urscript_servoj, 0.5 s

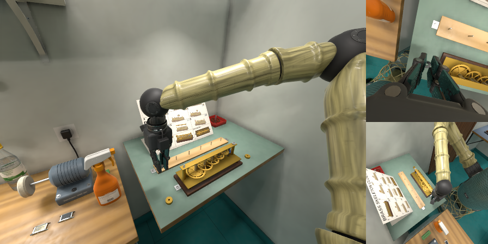R joints 136 35 62 124 -57 -73 58, 539 -50 978, 0 0 -100, 29 -96 0, 13. Torso joints 473. Base. Camera 138 -25 1351, 86 -24 -46, -27 -96 0
servoj([2.3816, 0.6078, 1.0906, 2.1688, -0.9978, -1.2668, 1.0166])
rq_move(225)
set_torso([0.473])
set_base([0.000, 0.000, 0.0000])

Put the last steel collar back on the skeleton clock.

servoj([2.4313, 0.7238, 1.0716, 2.1945, -0.9875, -1.3375, 0.9459])
rq_move(235)
set_torso([0.471])
set_base([0.000, 0.000, -0.0003])
